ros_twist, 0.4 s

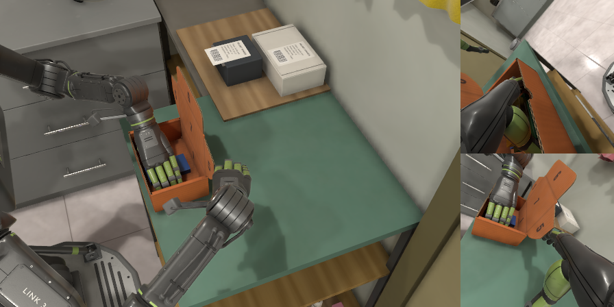R 482 -205 866, 4 13 -99, 36 92 14, 96, tips 15 -29 113, 21 123 113, 3 123 114, -13 123 110, -29 120 90. L 384 4 764, 12 -1 -99, 0 100 -1, 96, tips 14 29 113, 21 -122 113, 4 -124 114, -12 -124 111, -29 -119 90. Base. Camera 295 -752 1728, 22 60 -77, 93 -37 -1

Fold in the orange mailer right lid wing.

right_twist: {linear: {x: -0.002, y: 0.002, z: 0.002}, angular: {x: 0.00, y: 0.00, z: 0.00}}
right_gripper: {position: 0.096}
right_thumb: {thumb_x: 0.000, thumb_y: 0.000, thumb_z: 0.000}
right_index: {index_x: 0.000, index_y: 0.000, index_z: 0.000}
right_middle: {middle_x: 0.000, middle_y: 0.000, middle_z: 0.000}
right_ring: {ring_x: 0.000, ring_y: 0.000, ring_z: 0.000}
right_little: {little_x: 0.000, little_y: 0.000, little_z: 0.000}
left_twist: {linear: {x: -0.002, y: 0.001, z: -0.022}, angular: {x: 0.00, y: 0.00, z: 0.00}}
left_gripper: {position: 0.096}
left_thumb: {thumb_x: 0.000, thumb_y: 0.003, thumb_z: -0.001}
left_index: {index_x: 0.000, index_y: 0.000, index_z: 0.000}
left_middle: {middle_x: 0.000, middle_y: 0.000, middle_z: 0.000}
left_ring: {ring_x: 0.000, ring_y: 0.000, ring_z: 0.000}
left_little: {little_x: 0.000, little_y: 0.000, little_z: 0.000}
cmd_vel: {linear: {x: 0.000, y: 0.000}, angular: {z: 0.000}}
